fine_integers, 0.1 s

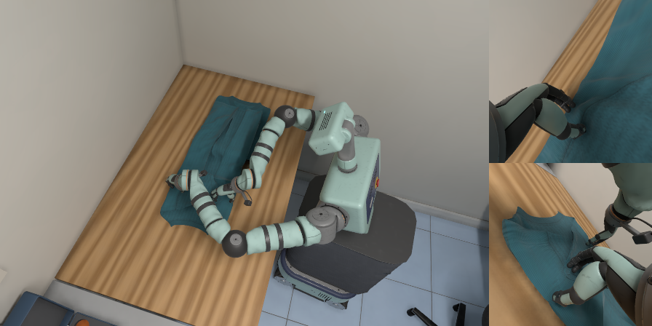R 532 212 817, 4 1 -100, 95 31 4, 49, tips 12 9 105, 18 70 105, 3 70 105. L 728 242 817, 0 0 -100, -98 18 0, 34, tips 13 -16 104, 18 -62 105, 3 -62 105. Base. Camera 250 791 2061, 18 -52 -83, -91 -40 5
53178,21196,81666,18246,25211,536,4888,1249,857,10457,1769,7026,10531,342,6985,10505,72764,24171,81731,20093,-24083,-12,3378,1251,-1608,10435,1754,-6249,10540,342,-6243,10517,0,0,0

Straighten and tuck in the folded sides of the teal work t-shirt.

53214,21210,82634,18256,25225,506,4924,1254,852,10514,1764,6984,10494,337,7001,10523,72819,24172,82661,20089,-24078,8,3318,1274,-1604,10438,1756,-6301,10548,341,-6302,10526,0,0,2
